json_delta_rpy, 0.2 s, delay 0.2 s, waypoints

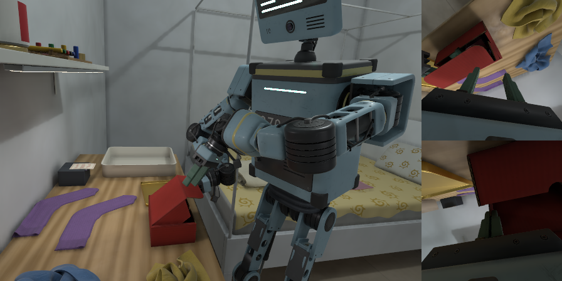R 347 -249 100, 91 -33 -25, 33 94 -2, 2. L 393 -76 202, 48 -20 -85, 80 49 34, 52. Base. Camera 796 560 523, -57 -78 -24, -82 57 7

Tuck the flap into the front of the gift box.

{"right": {"position": {"x": 0.6, "y": -0.7, "z": -1.7}, "rotation": {"roll": 0.0, "pitch": 0.6, "yaw": -0.3}, "grip": 0.03}, "left": {"position": {"x": -0.4, "y": -30.4, "z": 4.4}, "rotation": {"roll": 9.2, "pitch": -1.9, "yaw": -15.5}}, "base": {"forward": -0.3, "left": 0.2, "turn_left": 0.0}}
